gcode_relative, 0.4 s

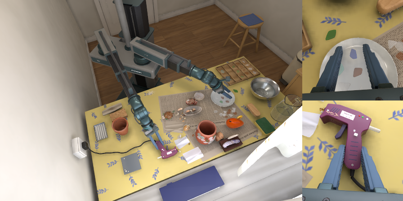R 612 549 20, 29 53 -80, 88 -48 0, 29. L 115 839 39, -26 65 -71, 93 37 0, 40. Camera 928 760 1031, -48 -32 -82, -42 90 -11

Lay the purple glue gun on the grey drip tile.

T1 G91 G1 X-0.6 Y-1.2 Z19.2 A6.4 B-3.5 C-0.2 S1.0
